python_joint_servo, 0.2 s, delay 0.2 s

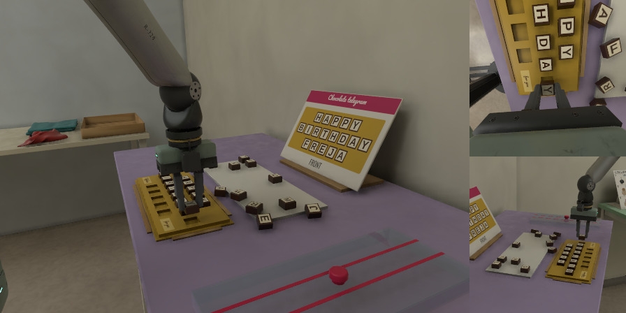R joints -11 28 17 112 -12 41 -55, 466 197 52, 0 0 -100, 100 0 0, 27. Torso joints 513. Camera 325 -421 322, 35 90 -27, 93 -38 -4
arm.servo_j([-0.193, 0.487, 0.296, 1.963, -0.214, 0.718, -0.957])
arm.gripper.move(0.027)
torso.move(0.513)

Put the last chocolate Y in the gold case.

arm.servo_j([-0.201, 0.514, 0.286, 1.972, -0.228, 0.684, -0.946])
arm.gripper.move(0.023)
